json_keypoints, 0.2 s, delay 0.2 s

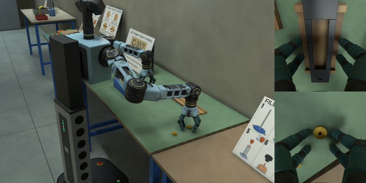R 284 -589 17, 0 0 -100, 51 -86 0, 40, tips 19 -28 131, 19 28 131, -19 28 131, -19 -28 131. L 454 -47 24, 0 0 -100, -98 21 0, 67, tips 19 42 131, 19 -42 131, -19 -42 131, -19 42 131. Base. Camera -737 -1400 826, 57 70 -42, 77 -63 0
{"right": {"points": [283.3, -588.9, 136.9, 268.3, -563.2, 16.9, 298.8, -614.4, 16.9], "thumb": [18.7, -27.9, 131.4], "index": [18.6, 27.9, 130.8], "middle": [-18.6, 27.6, 131.3], "ring": [-18.6, -27.6, 131.3]}, "left": {"points": [453.5, -47.0, 143.6, 411.1, -37.5, 23.5, 496.7, -55.6, 23.7], "thumb": [18.6, 41.8, 131.0], "index": [18.6, -41.8, 130.8], "middle": [-18.6, -41.8, 130.8], "ring": [-18.6, 41.7, 130.9]}, "base": [0.0, 0.0, 0.000]}

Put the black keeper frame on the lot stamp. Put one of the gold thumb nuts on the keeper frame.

{"right": {"points": [283.4, -588.9, 136.9, 273.7, -572.2, 16.9, 293.6, -605.5, 16.9], "thumb": [18.7, -15.9, 131.3], "index": [18.6, 16.4, 131.3], "middle": [-18.6, 16.6, 131.3], "ring": [-18.6, -16.6, 131.3]}, "left": {"points": [453.0, -47.8, 143.1, 421.2, -40.6, 23.0, 485.6, -54.2, 23.2], "thumb": [18.6, 29.8, 131.0], "index": [18.6, -29.8, 130.8], "middle": [-18.6, -29.8, 130.8], "ring": [-18.6, 29.7, 130.9]}, "base": [0.0, 0.1, 0.000]}
